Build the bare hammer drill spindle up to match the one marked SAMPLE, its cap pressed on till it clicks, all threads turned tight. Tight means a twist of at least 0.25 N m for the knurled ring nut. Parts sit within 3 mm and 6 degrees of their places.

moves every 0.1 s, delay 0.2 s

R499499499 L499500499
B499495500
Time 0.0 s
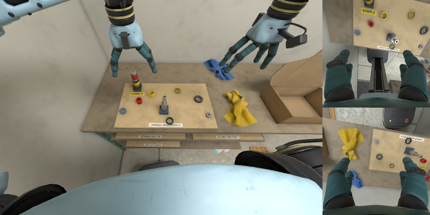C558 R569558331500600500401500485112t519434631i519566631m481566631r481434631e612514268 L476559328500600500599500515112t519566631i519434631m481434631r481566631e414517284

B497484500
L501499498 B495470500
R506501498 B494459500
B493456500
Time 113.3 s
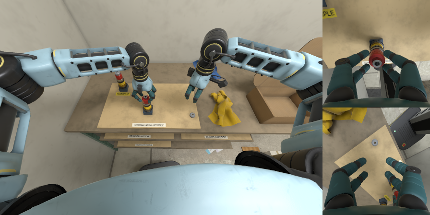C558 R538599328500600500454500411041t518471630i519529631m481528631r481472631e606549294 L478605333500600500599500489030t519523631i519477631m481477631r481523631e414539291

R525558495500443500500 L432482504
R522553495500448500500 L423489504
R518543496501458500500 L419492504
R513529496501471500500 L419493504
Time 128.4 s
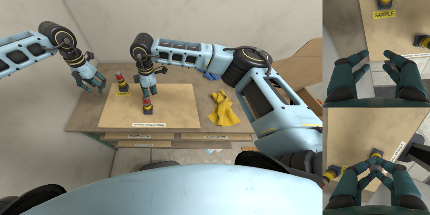C558 R484601335499600500540501409000t518493631i519505632m481505630r481493630e558550315 L423594337500600500599500489031t519523631i519476631m481476631r481524631e386538270

hold
Rt500503499
hold
Rt500502499m500496499r500504499
R501501499
R502486499499500499500
R510475496499500500500t500499499i500499498m500500499r500500499
R524468492t500486501i500514501m500513501r500487501
R540468485t500473501i500529501m500529501r500472501
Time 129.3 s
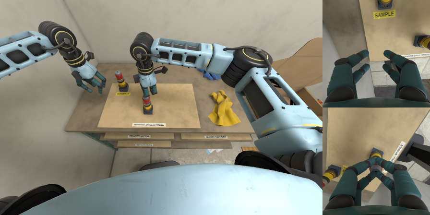C558 R484601335499600500540500409000t518492631i519505631m481506631r481493631e559549315 L423594337500600500599500489031t519523631i519476631m481476631r481524631e386538270

R555470481t500471500i500533500m500532500r500469500
R557474481t500481499i500524499r500478499
R550479484i500512499m500512499r500489499
R535486489
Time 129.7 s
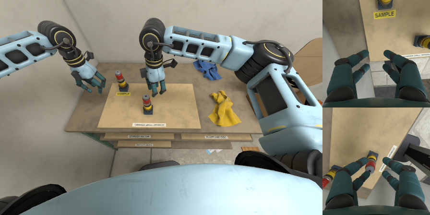C558 R498589330498600500540501409050t518465632i519531632m481532632r481468632e575545312 L423594337500600500599500489031t519523631i519476631m481476631r481524631e386537269

R519492493m500501500r500499500
Re504495498
Rt500501500
Ri500499500m500499500r500501500
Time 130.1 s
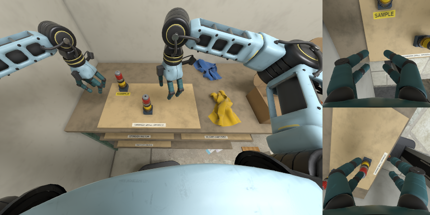C558 R508585327498600500540500409061t518461631i519539631m481539631r481461631e582544310 L423594337500600500599500489031t519523631i519476631m481476631r481524631e386537269

hold
hold
hold
hold
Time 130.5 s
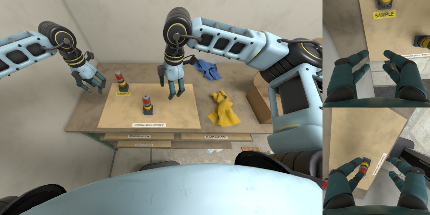C558 R509585327499600499540500409060t518462631i519538631m481538631r481462631e583543310 L423594337500600500599500489031t519523631i519476631m481476631r481524631e386538269

hold
hold
hold
hold
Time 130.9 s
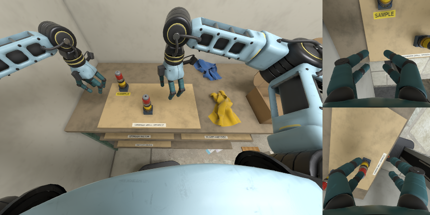C558 R509585327499600499540500409060t518462631i519538631m481538631r481462631e582543310 L423594337500600500599500489031t519523631i519476631m481476631r481524631e386538269

hold
hold
hold
hold
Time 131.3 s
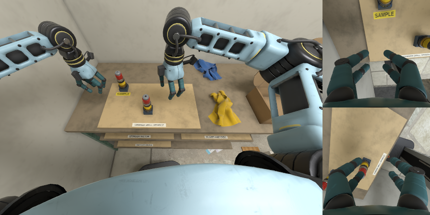C558 R509585327499600499540500409060t518462631i519538631m481538631r481462631e582543310 L423594337500600500599500489031t519523631i519476631m481476631r481524631e386538269

done
